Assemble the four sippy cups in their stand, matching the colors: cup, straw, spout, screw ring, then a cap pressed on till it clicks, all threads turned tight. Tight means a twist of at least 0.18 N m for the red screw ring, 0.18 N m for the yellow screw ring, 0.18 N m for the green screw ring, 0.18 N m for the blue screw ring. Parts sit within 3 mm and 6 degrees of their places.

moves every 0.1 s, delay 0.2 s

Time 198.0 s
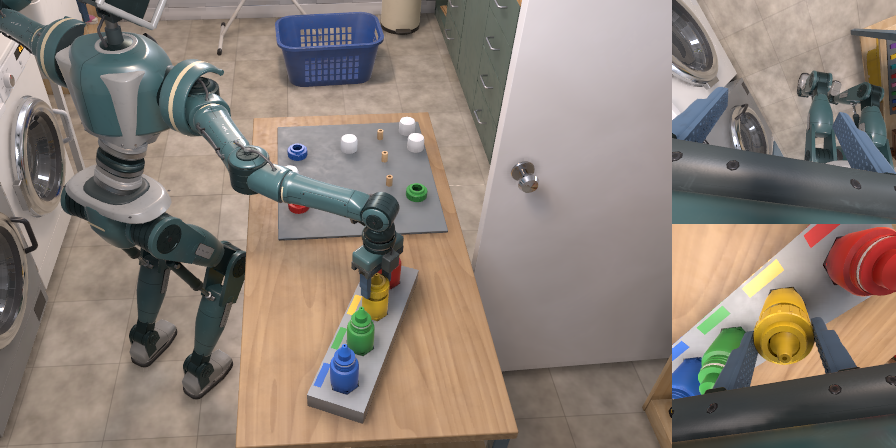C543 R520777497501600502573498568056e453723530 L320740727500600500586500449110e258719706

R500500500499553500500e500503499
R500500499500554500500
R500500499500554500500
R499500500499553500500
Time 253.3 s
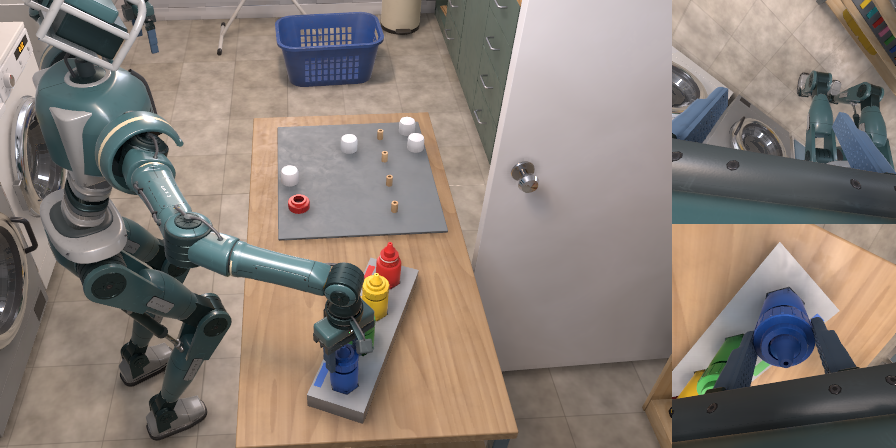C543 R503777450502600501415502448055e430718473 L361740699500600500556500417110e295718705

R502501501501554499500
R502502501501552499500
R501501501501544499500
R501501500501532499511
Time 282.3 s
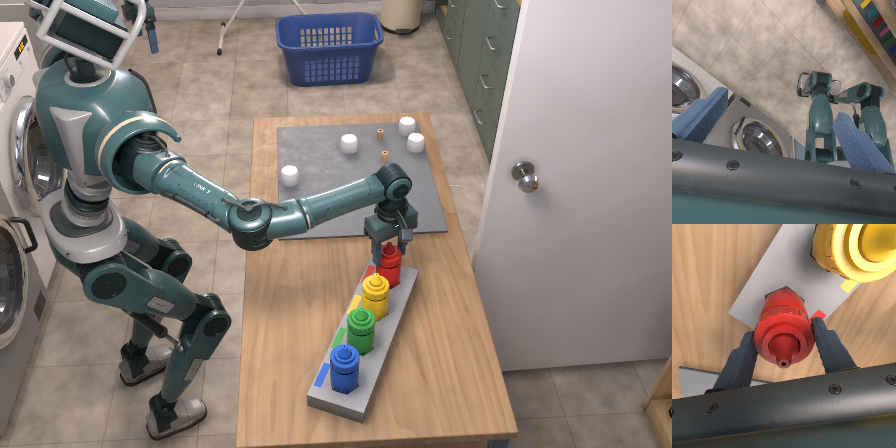C543 R528776520501600501410502457056e457729495 L361740699500600500556500417110e295718705

R501500501501514500500
R500500501501510499500
R500500501501509499500
R501500501500509499500
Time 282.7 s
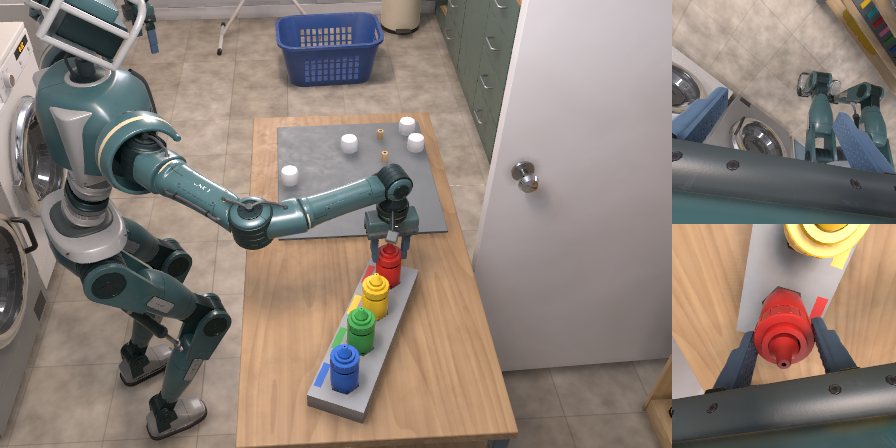C543 R528776520501600502401501486056e457729496 L361740699500600500556500417110e295718705

R501501501500509500500
R501501500501510500500
R501501500501510499500
R500500500500497500500
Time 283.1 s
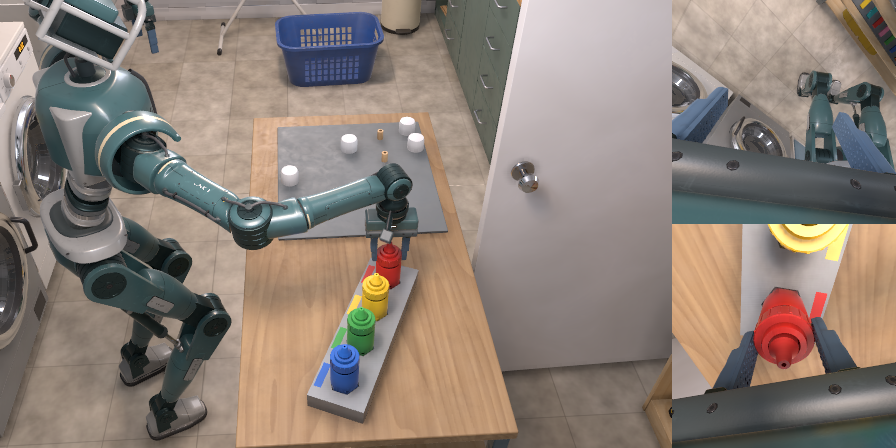C543 R528776520501600502400501498056e457729495 L361740699500600500556500417110e295718705

hold
hold
hold
hold
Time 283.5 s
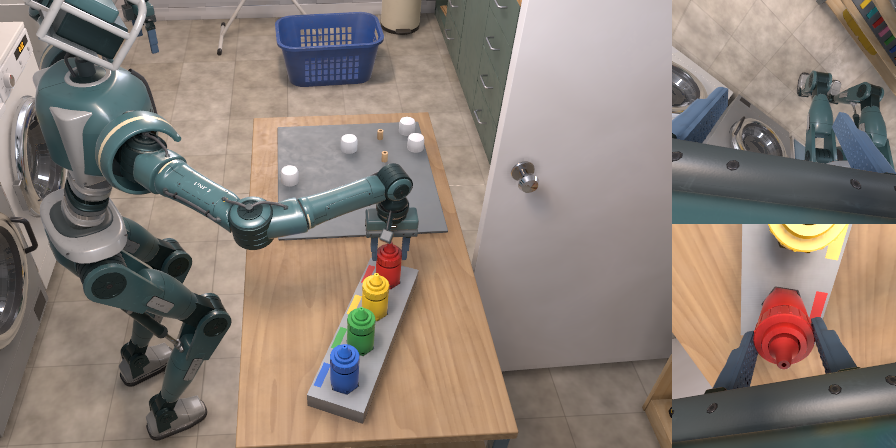C543 R528776521501600502400501497056e457729495 L361740699500600500556500417110e295718705

R500500500500500500513
hold
hold
hold
R500496500
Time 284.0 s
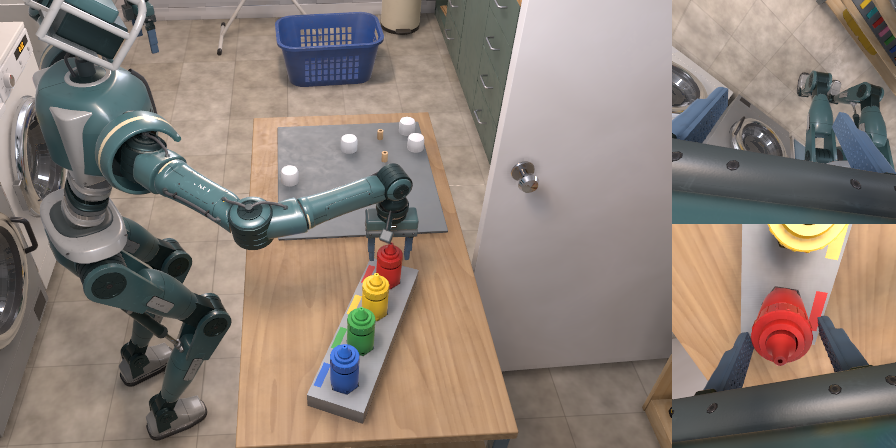C543 R528776521501600502400501497069e457729495 L361740699500600500556500417110e295718705

R500488500
R500477501500498500504
R499468502500494500500
R496467508500490500500
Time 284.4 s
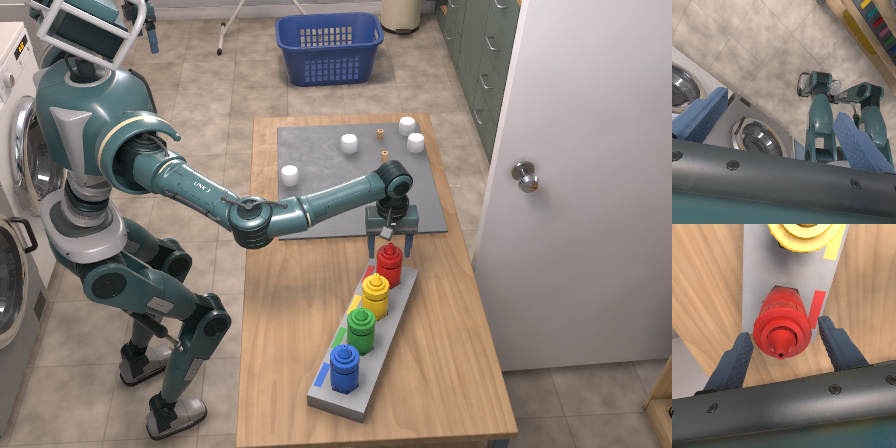C543 R528773520501600502400501497069e457728495 L361740699500600500556500417110e295718705

R490474517499488500500
R483484528499488501500
R477493538500488501500
R473501544500488500500
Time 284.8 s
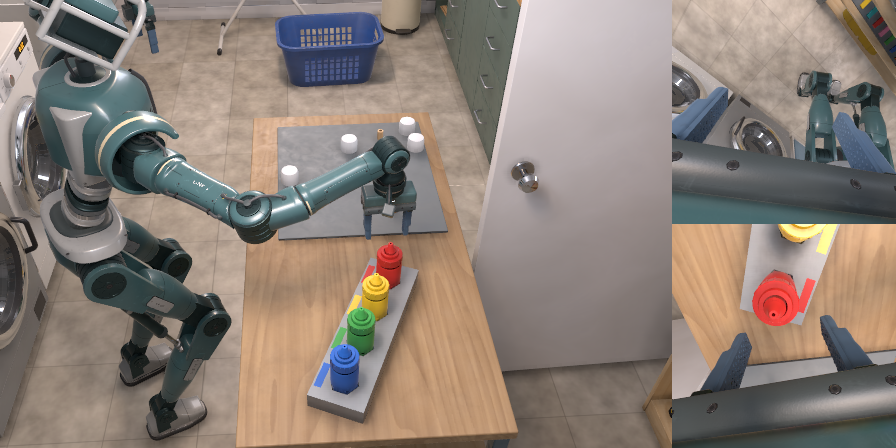C543 R525761525501600501402501482073e458725496 L361740699500600500556500417110e295718705

R471506546500489500500
R471509546500489501500
R472512546501488501500
R472515545501488500500
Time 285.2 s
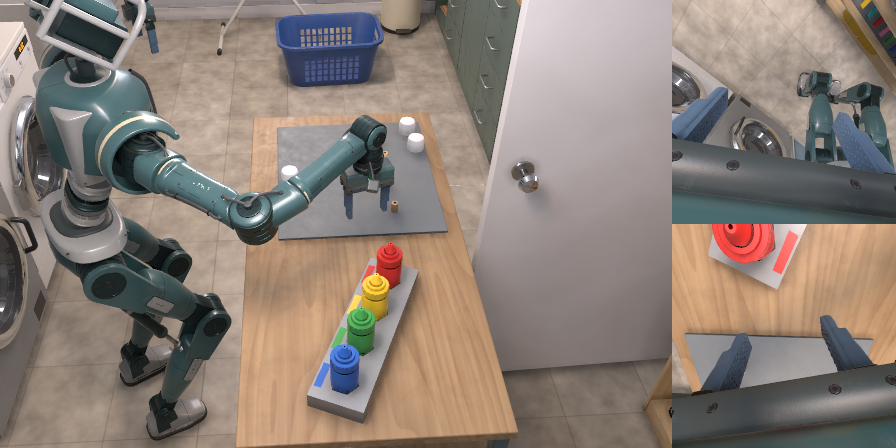C543 R514761544501600501406501466073e458726496 L361740699500600500556500417110e295718705

R472516545500488500500
R472516545500488501500e509506516
R472515545500489501500e510506519
R472515545501489500500e511505522
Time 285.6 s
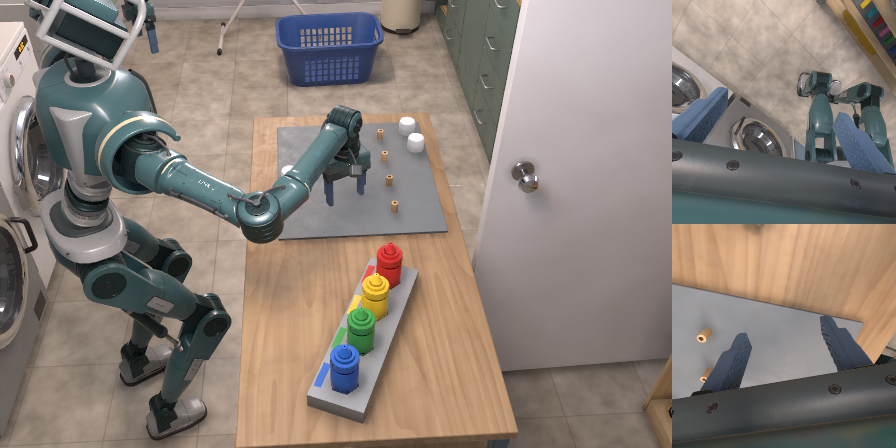C543 R502767563500600500413500450073e460729501 L361740698500600500556500417110e295718705

R472516545501488500500e511508525
R472515545500488500500
R472515544500489501500
R472515544500489500500
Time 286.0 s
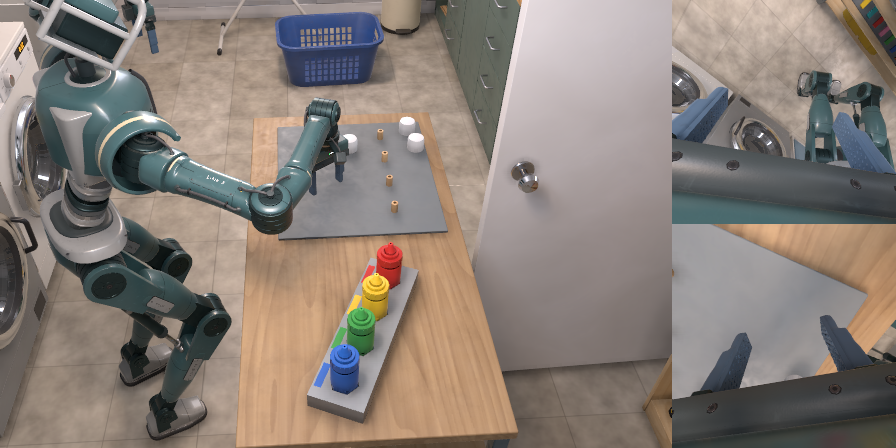C543 R490774582500600501423500436073e465732510 L361740699500600500556500417110e295718705

R472515545500488500500
R472515545500488500500
R473515544501488500500
R475514541501489500500
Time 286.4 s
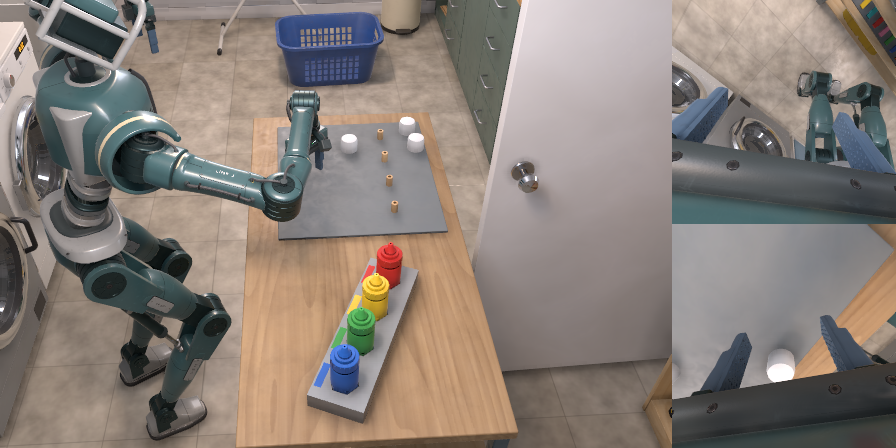C543 R478780601500600500435500424073e469737525 L361740699500600500556500417110e295718705

R478513535500489500500
R483511527500488500500
R488507518500488500500
R494504510500491500500
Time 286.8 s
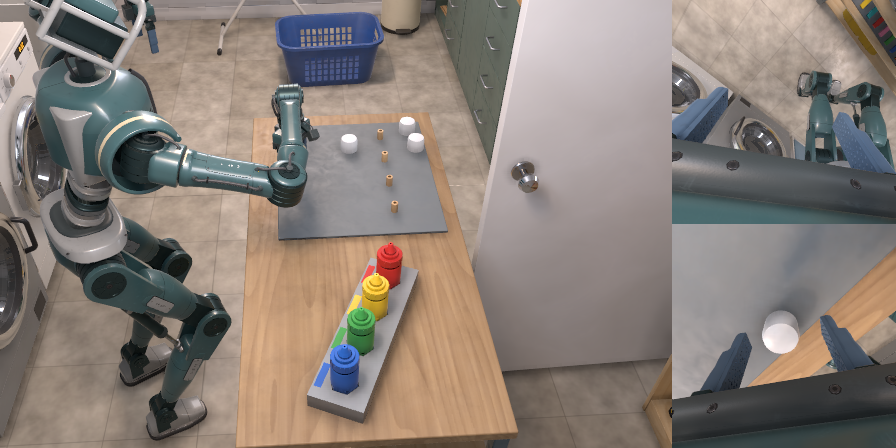C543 R468786617500600500449500414073e470741541 L361740699500600500556500417110e295718705

hold
hold
R500500500
hold
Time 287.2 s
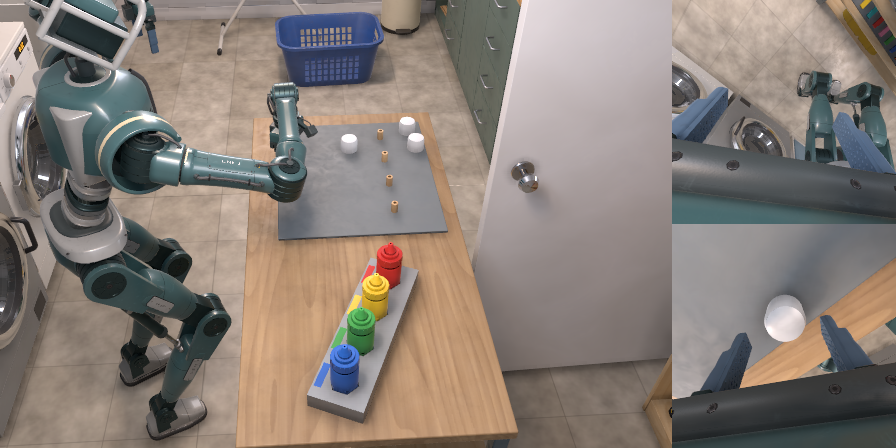C543 R466788621500600499458499409073e470742546 L361740699500600500556500417110e295718705

R499503500500499500500
R499510500
R499518500
R499523499
R500523499501500500483
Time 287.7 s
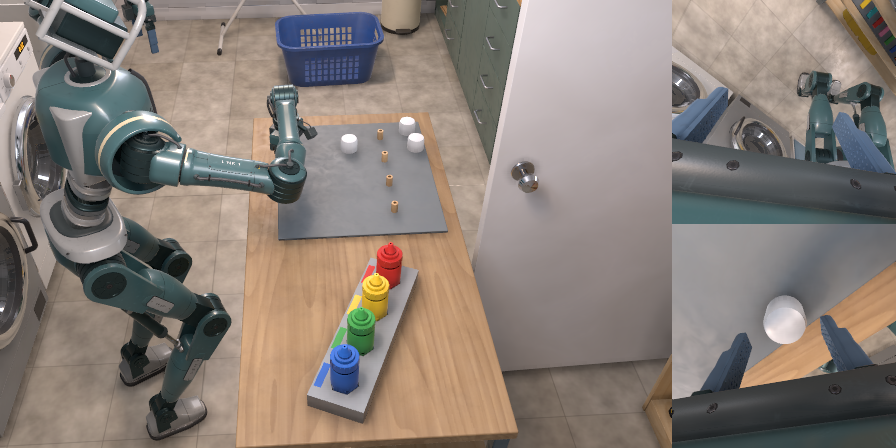C543 R465790621500600500459500409073e469743546 L361740699500600500556500417110e295718705

R500517500
R500510500501500500475
hold
R500500500
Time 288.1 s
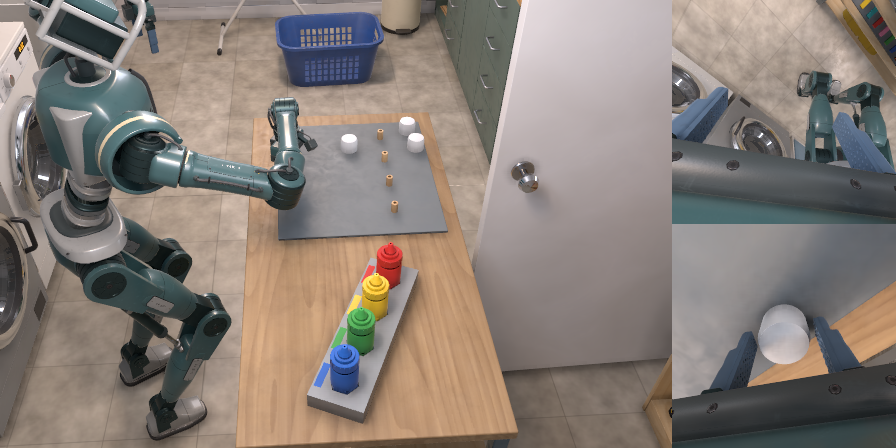C543 R465799621500600500459500409056e468747545 L361740699500600500556500417110e295718705

R500499500500500500495
hold
R500500500
hold
R500496499
R501487496
R503480488
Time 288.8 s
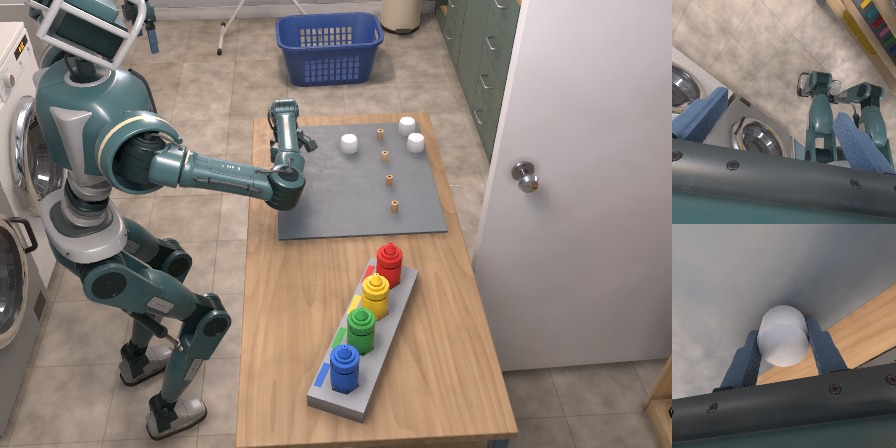C543 R465799621500600501459501409046e468747545 L361740699500600500556500417110e295718705

R507478474
R509479461
R511482451
R512484447
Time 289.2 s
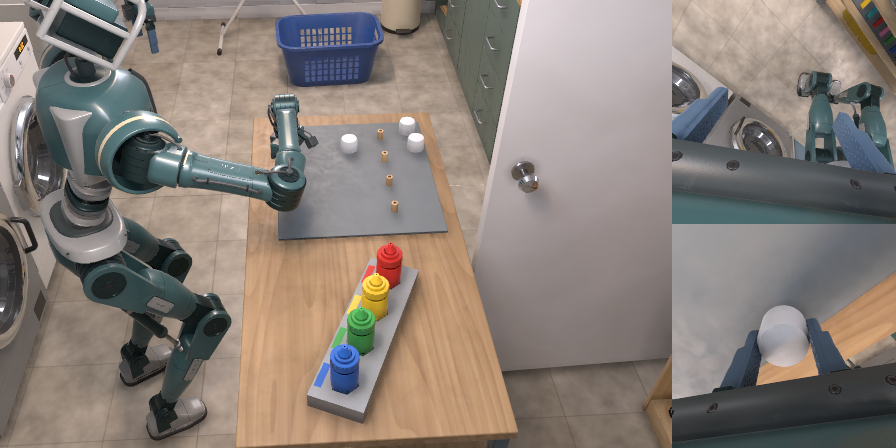C543 R467792615500600501459501409046e469744540 L361740699500600500556500417110e295718705

R513485446
R512485446499500501500
R512485446
R512485446
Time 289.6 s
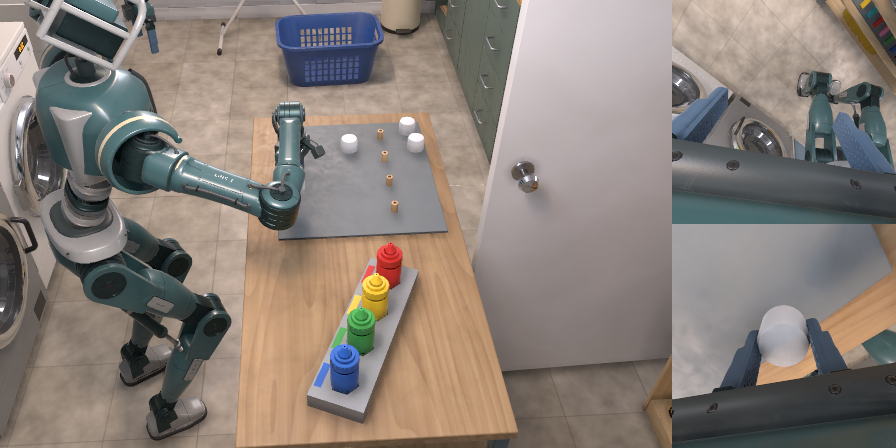C543 R472785594500600501459501409046e467739518 L361740699500600500556500417110e295718705

R513484446499500500500
R513484446
R512485446
R512485446
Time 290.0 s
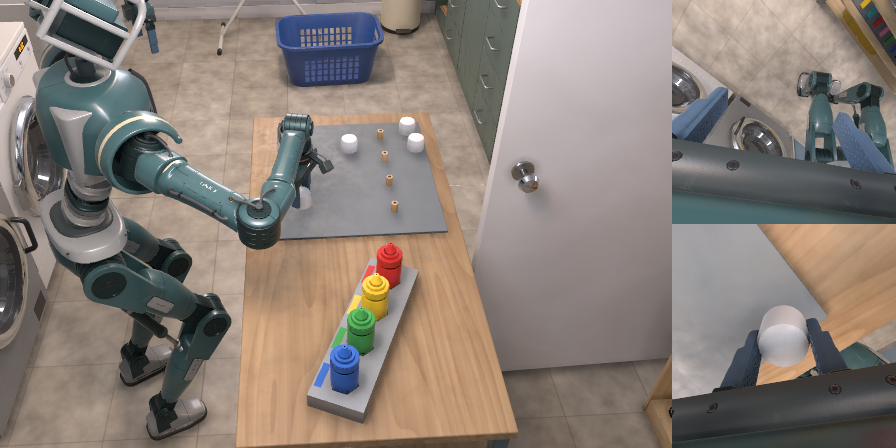C543 R477778571500600501459501409046e458732498 L361740699500600500556500417110e295718705

R512485446
R512485446
R512485446499500500500
R512485446
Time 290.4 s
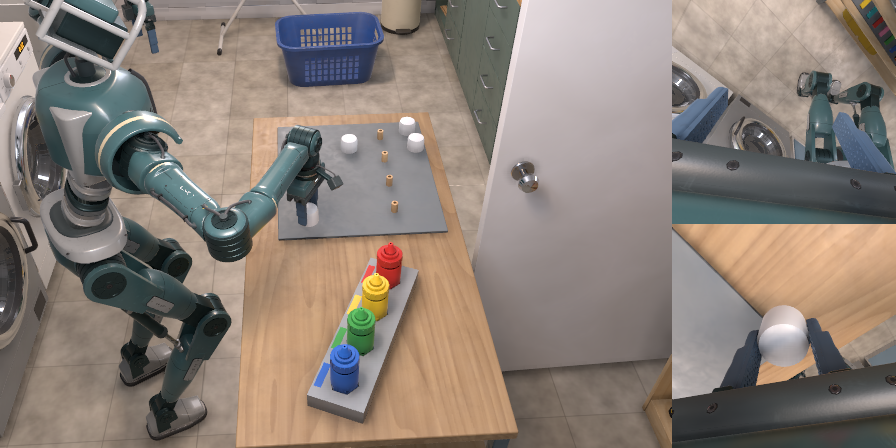C543 R482772548500600501459501409046e445724482 L361740699500600500556500417110e295718705

R513485446499501501500e475493484
R513484446
R512484447499500500500
R512485446
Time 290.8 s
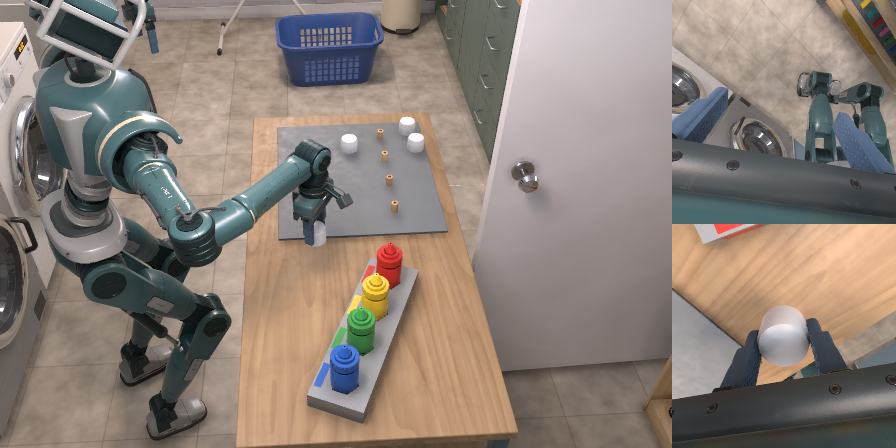C543 R487766525500600501458501409046e432719474 L361740699500600500556500417110e295718705

R512485446
R512486446
R512489446e496501498
R512493445499500501500
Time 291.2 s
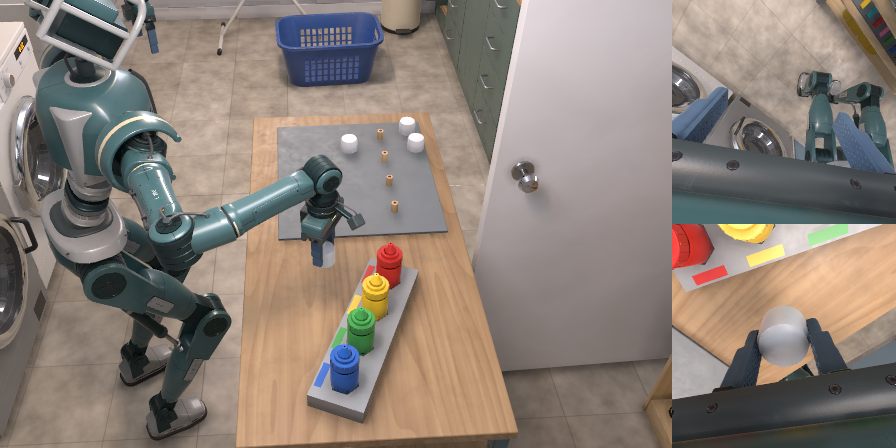C543 R492759502500600501458501409046e425716470 L361740699500600500556500417110e295718705

R513497445
R513499445
R513500445
R512501448
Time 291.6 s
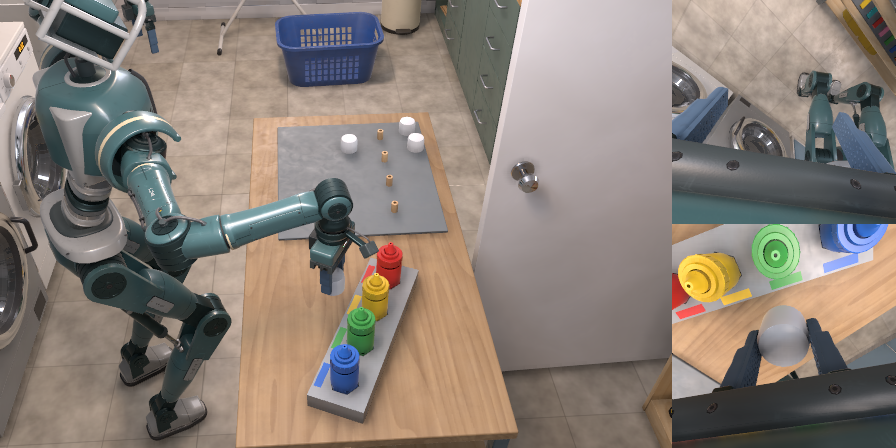C543 R497756479499600501459501409046e424717470 L361740699500600500556500417110e295718705

R511503454
R509505465499500500500
R506506477
R504505487
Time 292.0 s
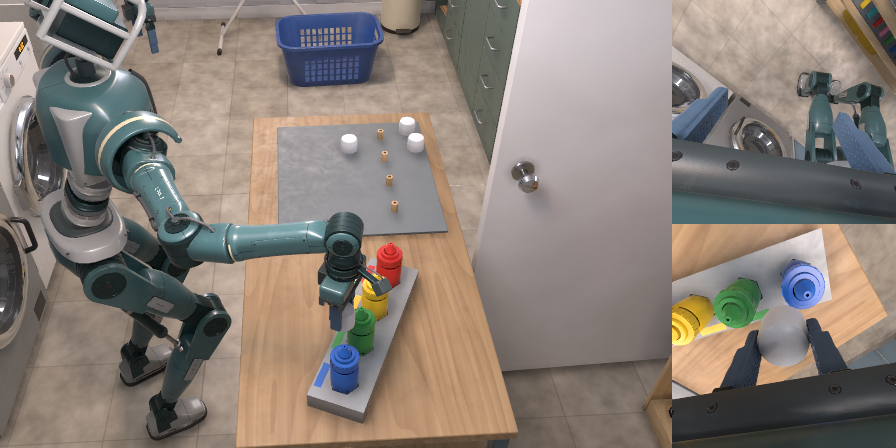C543 R502756457500600501459501409046e430718473 L361740699500600500556500417110e295718705

hold
hold
hold
hold
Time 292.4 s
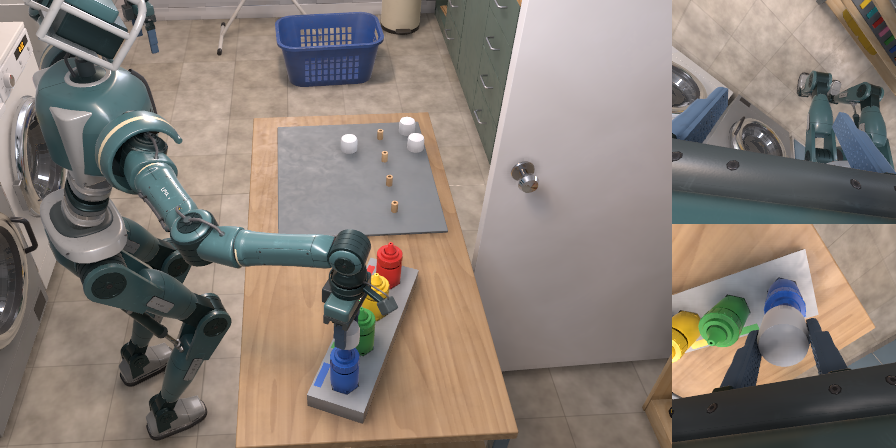C543 R504758450500600501459500409046e435719475 L361740699500600500556500417110e295718705

R499505499501500499500
R498509499502500498500
R497513499
R499515500
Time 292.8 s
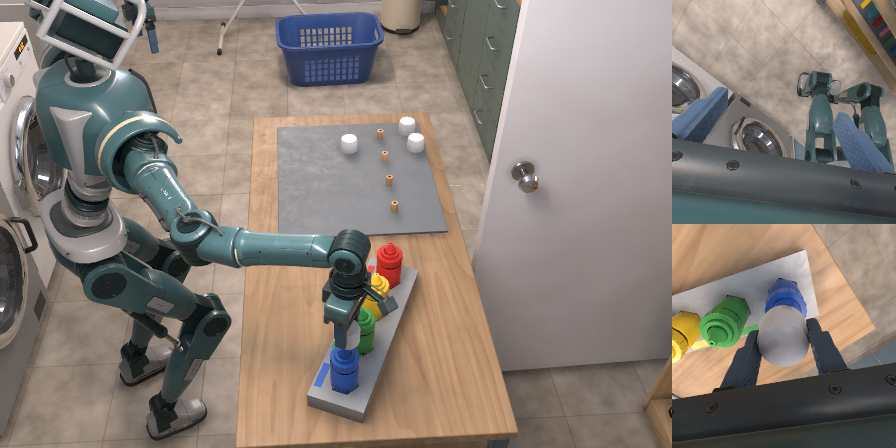C543 R504759450500600501459501409046e434719475 L361740699500600500556500417110e295718705

R500517500
R500518500500500500492
R499514500
R500509500
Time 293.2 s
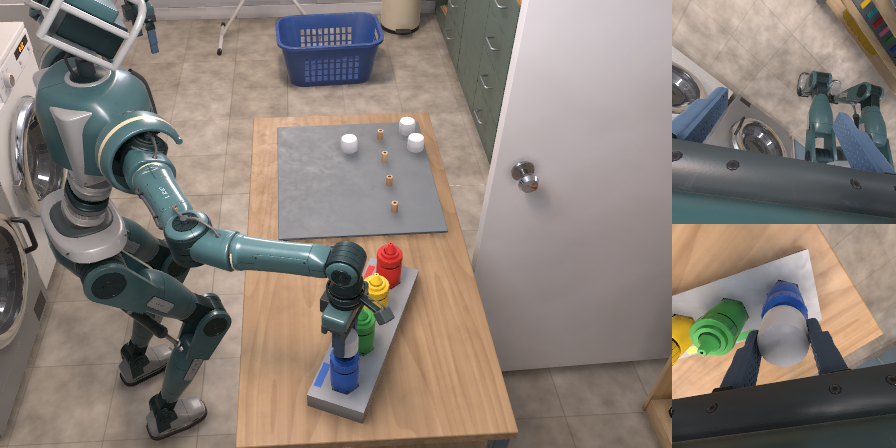C543 R503765450501600502458502409047e431718473 L361740699500600500556500417110e295718705

hold
hold
R500500500
hold
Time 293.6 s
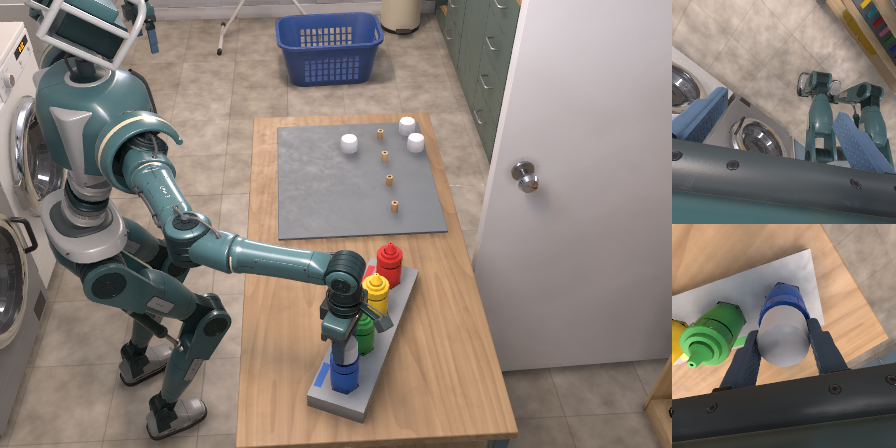C543 R503769450502600502458502409047e431718473 L361740699500600500556500417110e295718705

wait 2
R500502500
R500504500
R500506500
R500509500
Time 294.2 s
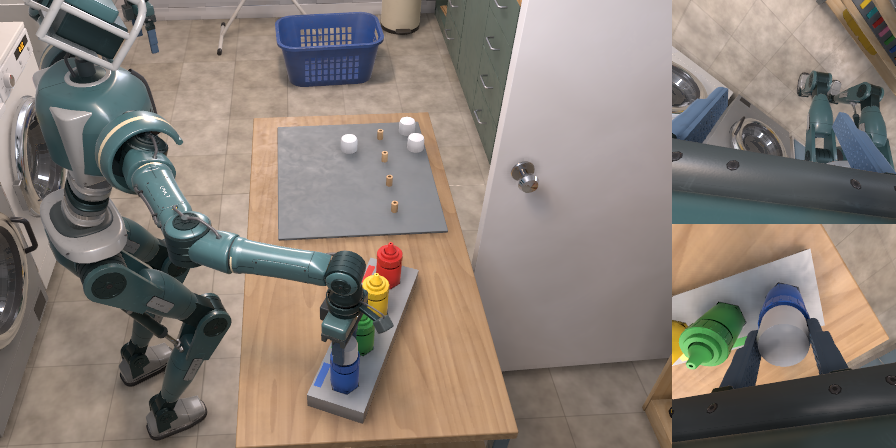C543 R503770450502600502458502409047e431718473 L361740699500600500556500417110e295718705

R500513500
R500516500
hold
hold
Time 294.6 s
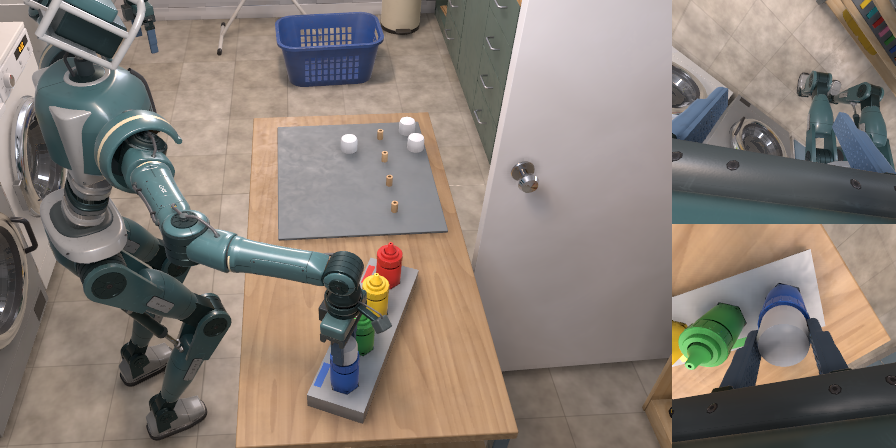C543 R503770450503600502458503409047e430718473 L360740699500600500556500417110e295718705

hold
R501506500
R501499500
R501497500
hold
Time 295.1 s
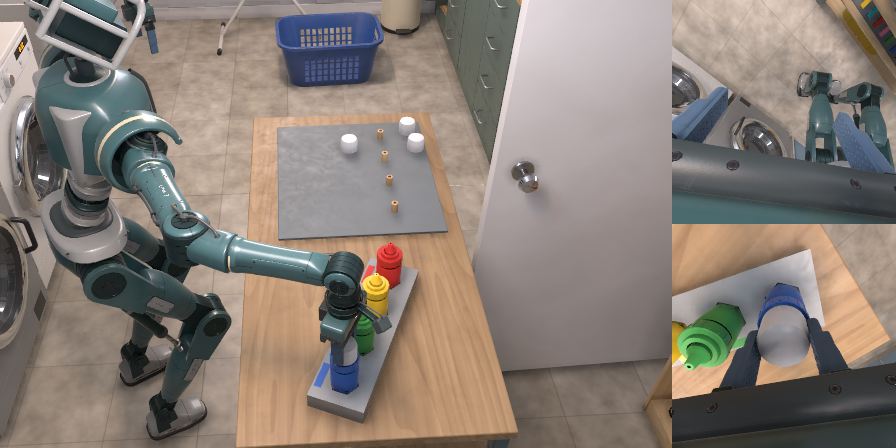C543 R503770450502600502458503409047e430718473 L361740699500600500556500417110e295718705

hold
hold
hold
R500501500
R500503500500500500514
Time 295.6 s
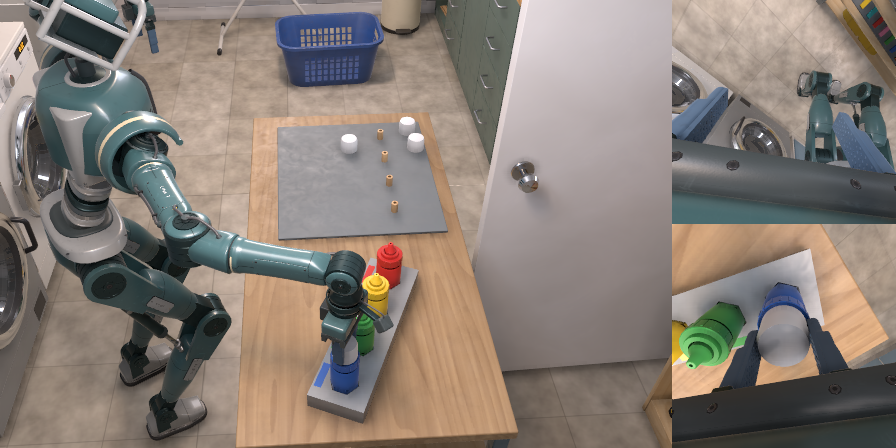C543 R503770450502600502458502409047e431718473 L361740698500600500556500417110e295718705

R500503500
hold
hold
R500499500
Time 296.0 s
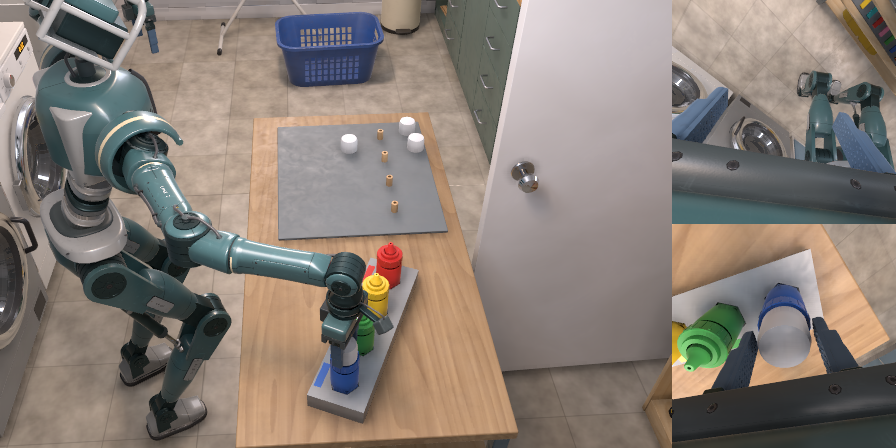C543 R503771450502600502458502409061e431718473 L361740699500600500556500417110e295718705

R500492500
R500484500
R500477501e502503501
R500475501
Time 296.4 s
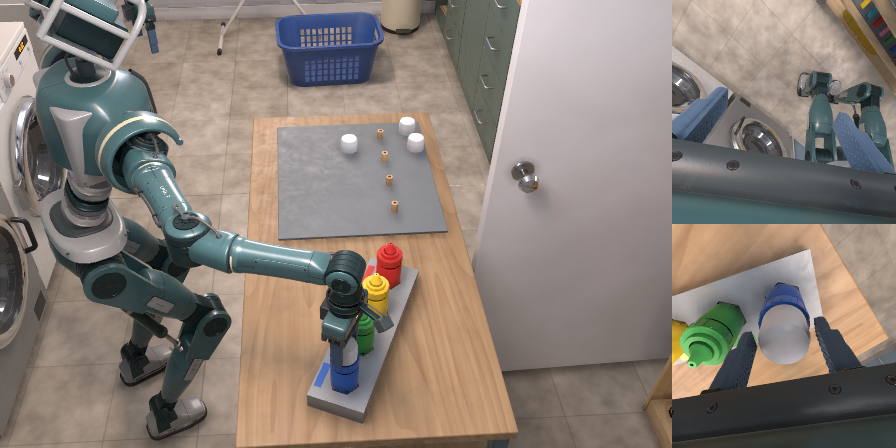C543 R503768450502600502458502409061e431718473 L361740699500600500556500417110e295718705

R501479500
R500487500
R500494500
hold
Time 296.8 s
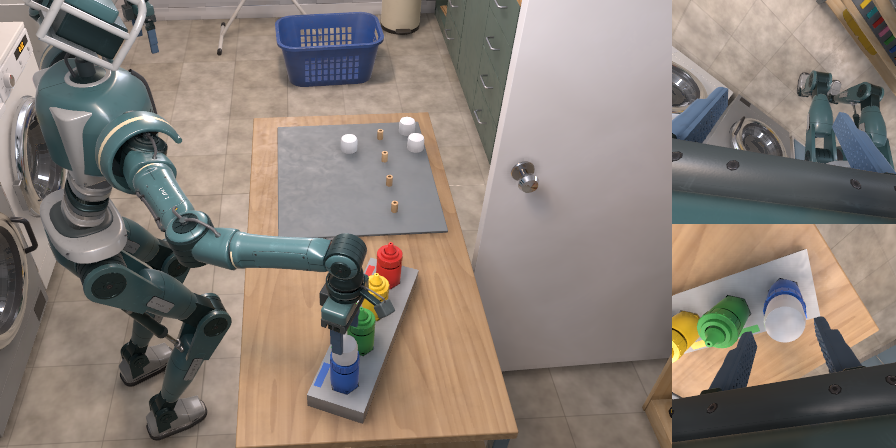C543 R503759450502600502459503409061e432719474 L361740699500600500556500417110e295718705

hold
hold
B501501503
B505502512
B510505524
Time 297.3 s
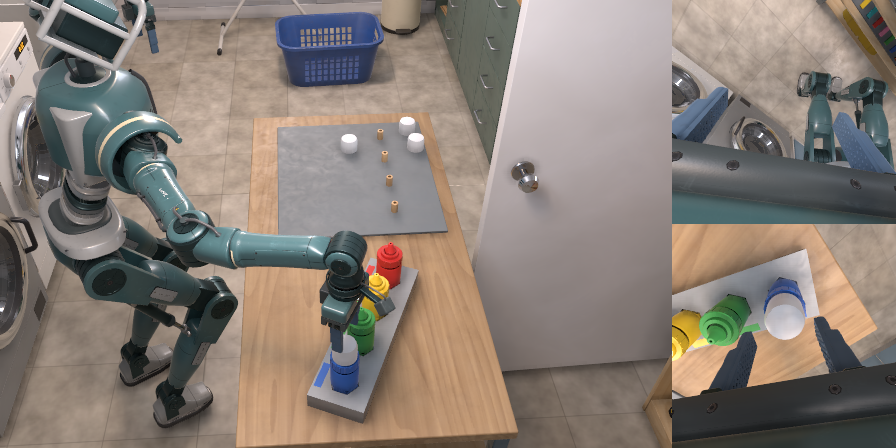C543 R503758450502600502459502409061e433719474 L361740699500600500556500417110e295718705

B516508537
B521512549
B525514560
B528516567
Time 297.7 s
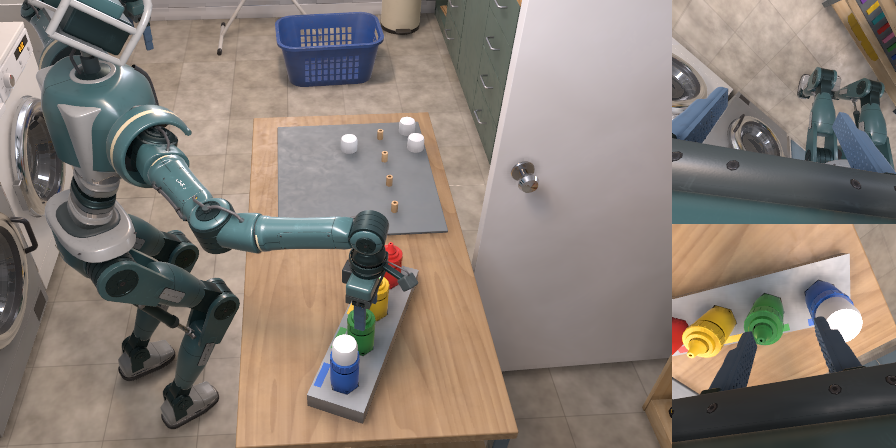C543 R516758467501600502466503406061e442719483 L354740703500600500563500422110e289718705

B530517573
B532518577
B532519578
B532519577
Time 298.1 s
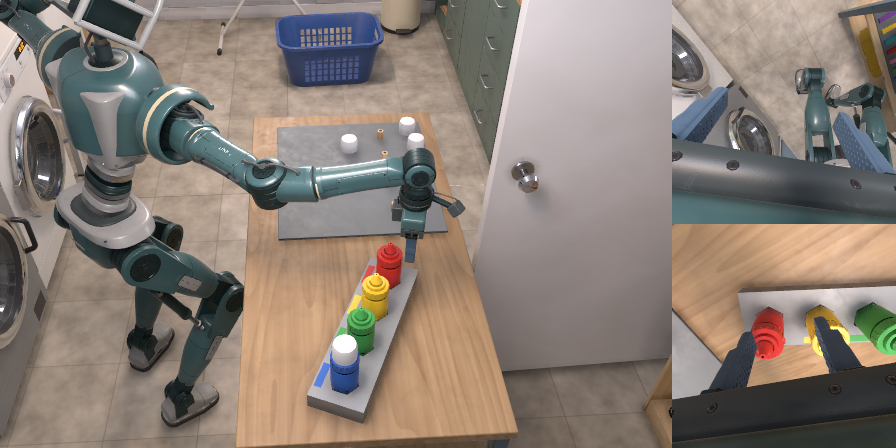C543 R542758515501600502486502401061e465719514 L335740714500600500577500436110e272718703

B530518574
B528516568
B525514560
B521511550
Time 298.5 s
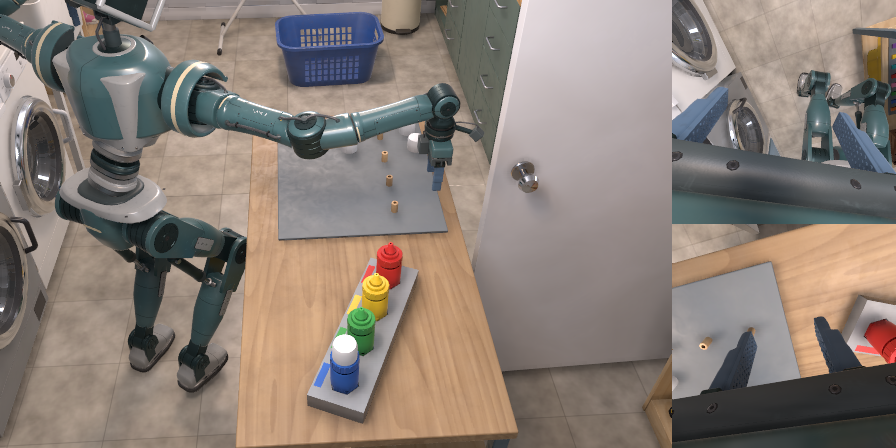C543 R558758574500600502508502400061e483719556 L312740721500600500589500455110e253718696

B516508540
B511506527
B506503514
hold
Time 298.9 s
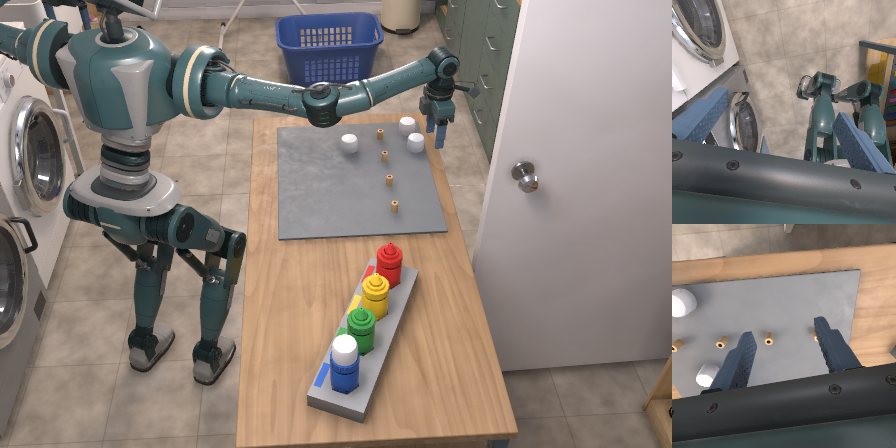C543 R561758611500600502522502402061e491719585 L298740723500600500595500468110e242718688

hold
hold
hold
R500500501500499500512
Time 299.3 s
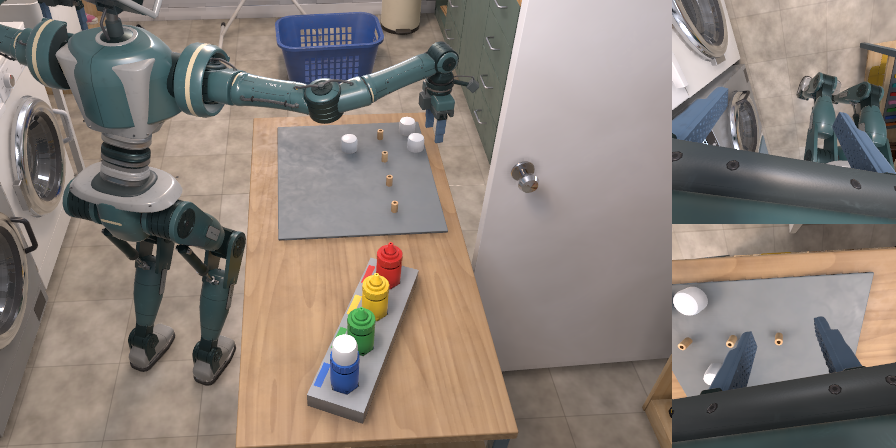C543 R562758614500600502523502403061e491719590 L297740722500600500595500469110e240718687

R499504507500497500500
R498510514500494500500
R497516524499492500500
R497520531499491500500
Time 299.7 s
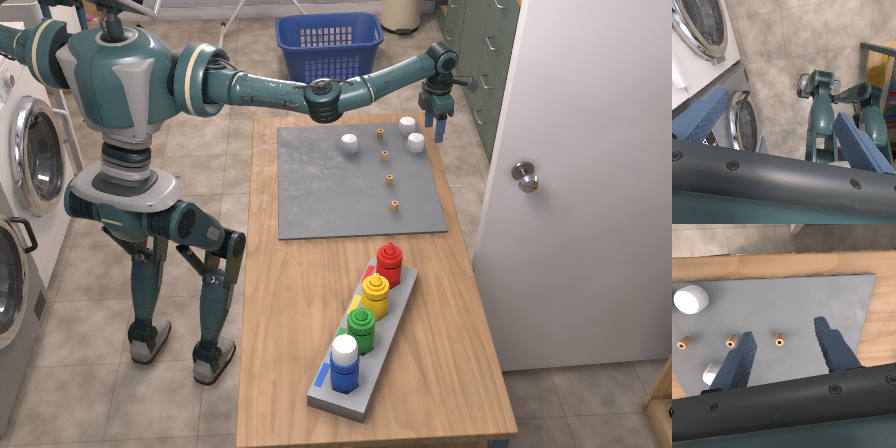C543 R561759616500600502526502403061e492719590 L297740722500600500595500469110e240718687

R496524539500491500500
R496526541500492500500
R495528543500492500500
R495528543500492500500
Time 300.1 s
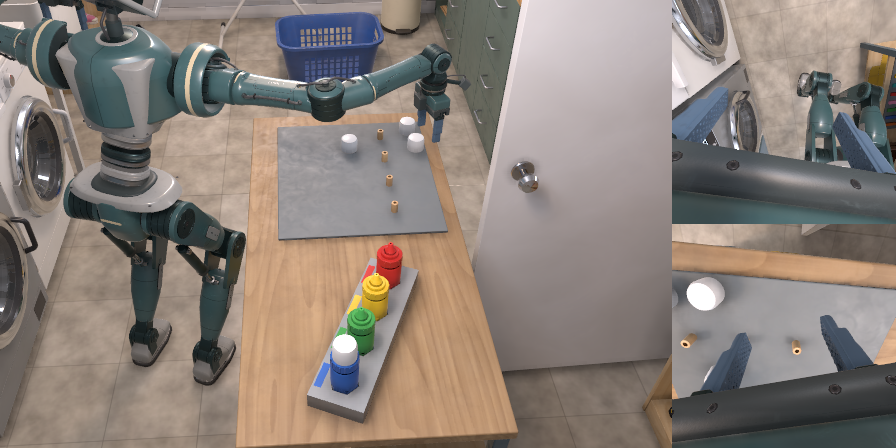C543 R560768630500600501538501408073e493720594 L296740723500600500595500469110e240718687

R495527543500492500500
R496526541500492500500
R496523535499492500500
R497519528499492500500
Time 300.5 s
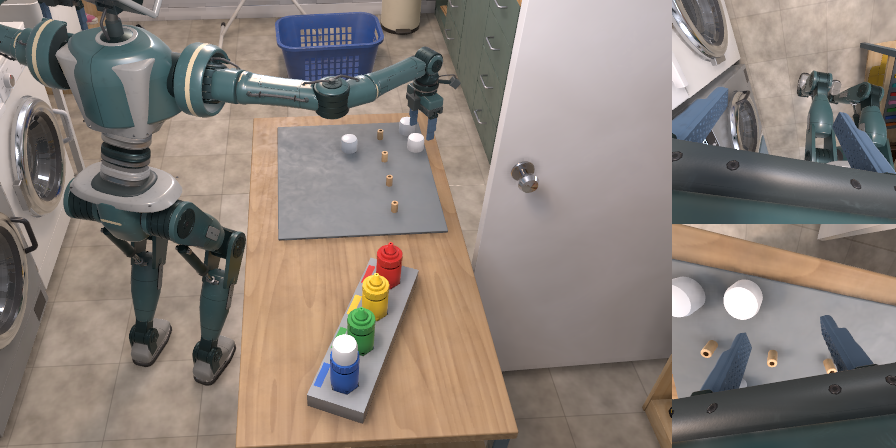C543 R558780648500600501549501413073e496725603 L297740723500600500595500469110e240718687

R498513519500492500500
R499508512500492500500
R500504505
R500501502
